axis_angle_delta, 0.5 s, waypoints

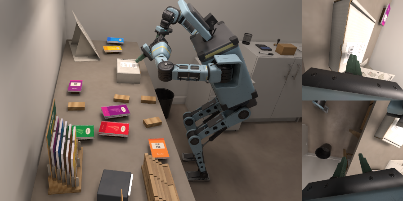R 428 -268 180, 22 0 -97, 74 65 17, 37. L 575 -76 107, 73 8 -68, 68 5 73, 0. Base. Camera 611 1649 882, -8 -84 -53, -99 3 10

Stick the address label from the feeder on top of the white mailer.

right position: 0.1 0.1 0.0
left position: 1.6 0.2 -2.4; rotation: -0.11 0.99 0.00 11.6; gripper: 0.0
base: 0.0 0.0 0.0
